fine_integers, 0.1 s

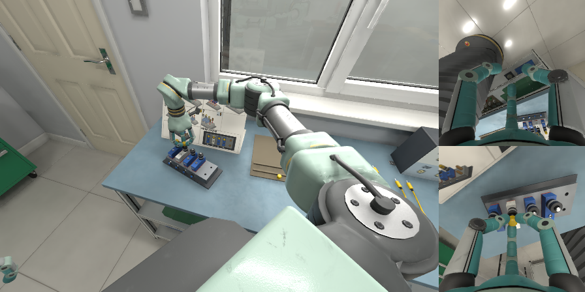R 585 -245 889, 0 -1 -100, -92 40 -1, 12, tips 0 -12 146, 13 7 146, -13 7 146. L 391 290 960, 0 1 -100, 86 51 0, 41, tips 0 28 146, 25 -14 147, -25 -15 147. Base. Head -38 46. Camera 90 -49 1394, 55 -43 -72, -61 -79 0
58479,-24459,88914,17199,-26242,167,1177,0,-1245,14581,1276,743,14602,-1251,721,14629,39115,29045,95950,-15509,-27241,-34,4147,0,2825,14633,2511,-1403,14685,-2518,-1477,14700,0,0,0,-6581,7981

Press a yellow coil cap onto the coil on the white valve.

58466,-24438,88581,17181,-26239,173,0,0,-645,14281,176,243,14002,-151,121,13929,39119,29038,95949,-15509,-27244,-37,4164,0,2815,14634,2505,-1389,14689,-2574,-1461,14683,-3,-2,5,-6574,7981
